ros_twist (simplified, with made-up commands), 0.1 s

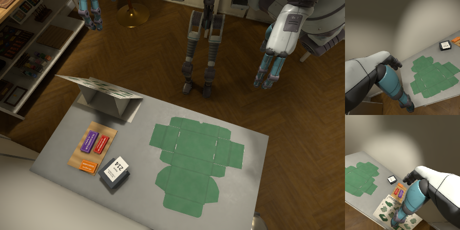R 659 -294 1485, 0 0 -100, 100 0 0, 119, tips 21 -14 152, 30 130 154, 6 130 155. L 718 259 1424, 0 0 -100, -100 0 0, 119, tips 21 14 152, 30 -130 154, 6 -130 154. Base. Camera 1134 94 1893, -35 -14 -93, -26 97 -5

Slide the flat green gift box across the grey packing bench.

right_twist: {linear: {x: 0.000, y: 0.000, z: 0.000}, angular: {x: 0.00, y: 0.00, z: 0.00}}
right_gripper: {position: 0.119}
right_thumb: {thumb_x: 0.000, thumb_y: 0.000, thumb_z: 0.000}
right_index: {index_x: 0.000, index_y: 0.000, index_z: 0.000}
right_middle: {middle_x: 0.000, middle_y: 0.000, middle_z: 0.000}
left_twist: {linear: {x: 0.000, y: 0.000, z: 0.000}, angular: {x: 0.00, y: 0.00, z: 0.00}}
left_gripper: {position: 0.119}
left_thumb: {thumb_x: 0.000, thumb_y: 0.000, thumb_z: 0.000}
left_index: {index_x: 0.000, index_y: 0.000, index_z: 0.000}
left_middle: {middle_x: 0.000, middle_y: 0.000, middle_z: 0.000}
cmd_vel: {linear: {x: 0.021, y: 0.136}, angular: {z: -0.06}}
